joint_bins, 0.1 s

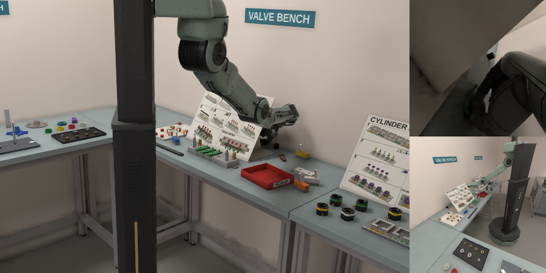R joints -48 49 33 54 -66 -110, 458 659 9, 14 42 -90, -71 68 21, 0, tips 22 48 128, 25 63 130, 8 53 82, -13 50 73. Torso joints 601. Base. Camera -63 -1244 666, 12 94 -31, 99 -12 3

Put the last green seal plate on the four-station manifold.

129 128 129 125 124 137 0 128 128 128 128 128 128 128 128 128 128 128 128 128 128 128 128
